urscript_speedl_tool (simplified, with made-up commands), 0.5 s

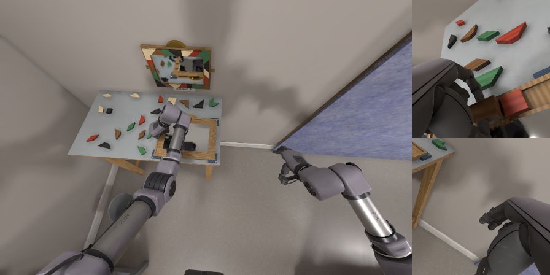R 320 620 155, 0 100 0, 7 0 100, 96, tips 15 -12 123, 26 105 124, 5 106 125, -16 106 122, -40 102 103. L -256 730 364, 5 100 -1, 99 -5 14, 13, tips 15 -26 108, 22 -63 110, 5 -45 63, -12 -43 55, -28 -40 51. Base. Head 4 65. Camera 759, 0 91 42, 100 0 0

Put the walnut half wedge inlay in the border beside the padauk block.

right: speedl(in_tool([0.000, 0.000, 0.000, 0.00, 0.00, 0.00]), a=5)
right: rq_move(0)
right: set_thumb([0.000, 0.000, 0.000])
right: set_index([0.000, 0.000, 0.000])
right: set_middle([0.000, 0.000, 0.000])
right: set_ring([0.000, 0.000, 0.000])
right: set_little([0.000, 0.000, 0.000])
left: speedl(in_tool([0.004, -0.006, 0.024, -0.05, -0.01, 0.00]), a=5)
left: rq_move(255)
left: set_thumb([0.000, 0.000, 0.000])
left: set_index([0.000, 0.000, 0.000])
left: set_middle([0.000, 0.000, 0.000])
left: set_ring([0.000, 0.000, 0.000])
left: set_little([0.000, 0.000, 0.000])
set_base([0.000, 0.000, 0.000])
set_head([0.00, 0.00])
